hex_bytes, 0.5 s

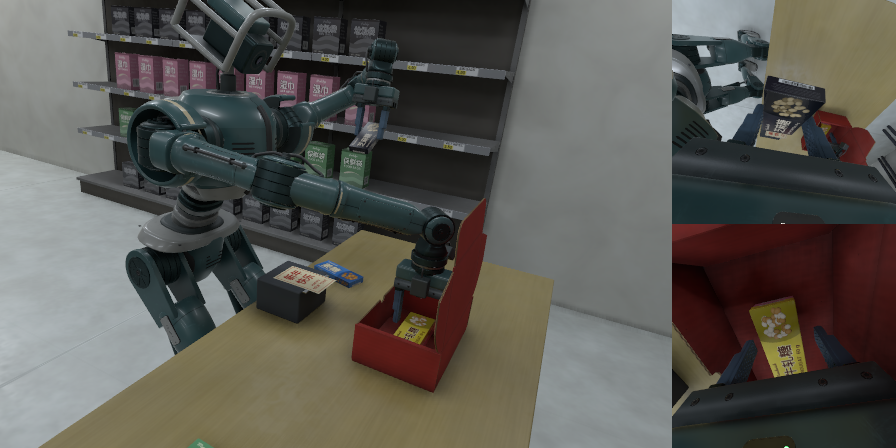R 211 490 810, 0 100 -2, 89 -1 -46, 80. L 104 182 1230, -9 98 -19, 89 -1 -45, 53. Base. Camera 534, 3 34 94, 100 -9 0

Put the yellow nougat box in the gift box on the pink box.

8067FA91180E8027FD86880080080080080080098D800800800
